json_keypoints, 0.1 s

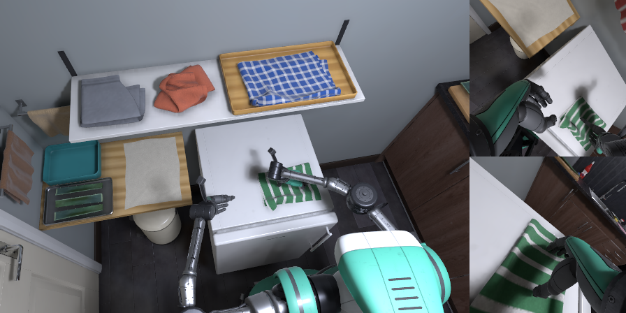R 529 24 29, -1 -1 -100, 1 -100 1, 86, tips 15 -4 124, 21 97 125, 4 97 126, -12 97 122, -27 95 107. L 455 324 176, 22 -84 -49, -36 -54 76, 24, tips 15 -27 124, 21 -66 125, 4 -66 125, -12 -67 121, -27 -69 109. Base. Camera 19 432 1360, 45 -13 -88, -19 -98 4
{"right": {"points": [530.1, 24.6, 149.4, 528.6, 77.0, 29.1, 530.1, -29.1, 29.7], "thumb": [14.7, -4.0, 124.2], "index": [21.3, 96.9, 125.4], "middle": [3.8, 97.5, 125.5], "ring": [-12.4, 97.4, 121.7], "little": [-27.1, 95.3, 106.8]}, "left": {"points": [427.7, 424.7, 234.8, 446.6, 311.7, 192.9, 462.5, 335.6, 159.1], "thumb": [15.2, -26.9, 124.2], "index": [21.3, -66.1, 125.0], "middle": [3.9, -66.5, 125.4], "ring": [-12.2, -67.3, 121.3], "little": [-27.1, -68.8, 109.3]}, "base": [0.0, 0.0, 0.000]}

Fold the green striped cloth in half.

{"right": {"points": [530.2, 24.7, 145.9, 528.7, 77.2, 25.6, 530.3, -29.0, 26.2], "thumb": [14.7, -3.9, 124.2], "index": [21.3, 96.2, 125.3], "middle": [3.8, 97.3, 125.5], "ring": [-12.4, 97.6, 121.7], "little": [-27.9, 97.9, 105.5]}, "left": {"index": [21.3, -66.9, 125.8], "middle": [3.9, -66.5, 125.6], "little": [-27.0, -68.9, 109.3]}, "base": [-0.1, -0.2, 0.000]}
